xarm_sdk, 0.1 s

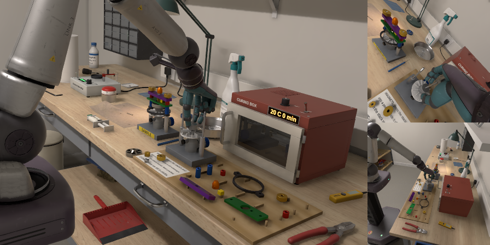R 572 117 121, 0 4 -100, 93 37 1, 36, tips 15 22 124, 24 72 125, 7 73 125, -10 42 64, -22 40 58. Base. Camera -97 -702 456, 58 75 -31, 80 -59 7
arm.set_servo_cartesian([571.9, 116.8, 121.1, 179.4, -2.0, 111.7])
arm.set_gripper_position(316)
arm.move_thumb(15.2, 21.8, 123.8)
arm.move_index(24.0, 72.1, 125.4)
arm.move_middle(6.6, 72.7, 125.2)
arm.move_ring(-10.3, 41.5, 63.5)
arm.move_little(-22.0, 39.9, 57.7)
base.move(0.0, 0.0, 0.0)

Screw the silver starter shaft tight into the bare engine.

arm.set_servo_cartesian([571.9, 117.5, 168.4, 179.4, -2.0, 111.7])
arm.set_gripper_position(317)
arm.move_thumb(15.4, 21.9, 123.8)
arm.move_index(23.5, 72.8, 125.4)
arm.move_middle(6.6, 73.7, 124.6)
arm.move_ring(-10.3, 40.8, 64.4)
arm.move_little(-21.9, 40.2, 57.8)
base.move(0.1, -0.1, 0.0)
